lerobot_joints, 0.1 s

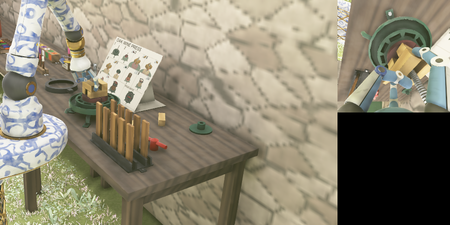R joints -25 13 12 122 -15 36 47, 407 220 148, 20 2 -98, 98 1 20, 76, tips 0 29 102, 48 26 146, -48 27 146. Torso joints 537. Base. Camera -350 -1331 764, 58 72 -39, 80 -60 8
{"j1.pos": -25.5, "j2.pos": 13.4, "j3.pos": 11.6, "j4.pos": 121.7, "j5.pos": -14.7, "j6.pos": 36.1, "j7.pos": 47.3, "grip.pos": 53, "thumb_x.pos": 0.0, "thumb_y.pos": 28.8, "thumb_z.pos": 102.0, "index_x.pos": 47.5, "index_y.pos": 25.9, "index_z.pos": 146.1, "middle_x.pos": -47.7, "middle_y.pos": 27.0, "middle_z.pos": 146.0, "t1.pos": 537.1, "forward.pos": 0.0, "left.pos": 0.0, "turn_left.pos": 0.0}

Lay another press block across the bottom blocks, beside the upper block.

{"j1.pos": -25.3, "j2.pos": 13.5, "j3.pos": 11.7, "j4.pos": 121.8, "j5.pos": -14.4, "j6.pos": 36.0, "j7.pos": 46.9, "grip.pos": 70, "thumb_x.pos": 0.0, "thumb_y.pos": 28.0, "thumb_z.pos": 101.3, "index_x.pos": 65.3, "index_y.pos": 36.1, "index_z.pos": 143.7, "middle_x.pos": -63.5, "middle_y.pos": 36.2, "middle_z.pos": 144.5, "t1.pos": 537.0, "forward.pos": 0.1, "left.pos": 0.1, "turn_left.pos": 0.0}
